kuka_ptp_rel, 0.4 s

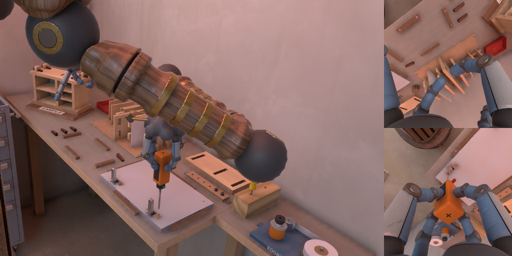R joints 49 64 -104 133 61 -99 85, 446 -108 235, 1 0 -100, 100 -1 1, 34, tips 0 -26 177, 27 1 178, 0 28 178, -27 1 178. L joints 87 106 -120 131 61 -54 -22, 499 532 292, 26 18 -95, -27 96 10, 18, tips 0 19 163, 146 0 158, 0 -19 163, -145 0 159. Torso joints 558. Base. Camera -194 -890 822, 63 66 -41, 75 -66 10

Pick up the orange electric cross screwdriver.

R: PTP_REL {A1 0.24, A2 -0.28, A3 -0.75, A4 -0.24, A5 -0.71, A6 0.40, A7 -0.22}
R: GRIP(19.3)
